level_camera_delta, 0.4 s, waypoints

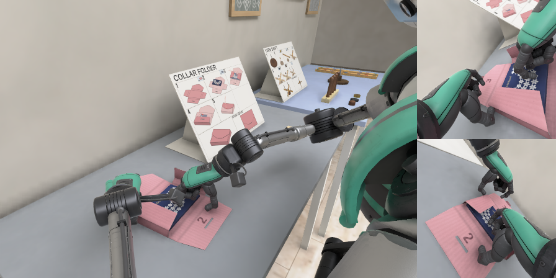R -36 460 507, -11 99 1, -99 -11 7, 37, tips 15 11 113, 15 82 114, 6 44 74, -10 41 66, -22 39 60. L -183 437 493, -13 93 35, 22 37 -90, 38, tips 14 -11 113, 15 -83 114, 6 -43 74, -10 -40 66, -22 -39 59. Base. Camera 1289, 0 46 89, 100 -1 0

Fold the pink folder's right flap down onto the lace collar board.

R501508500500500499501t501500501i501501501m500500500r500500500l500500500 L511492506498514502499t502500500m500500500r500500500l500500500 B500500500
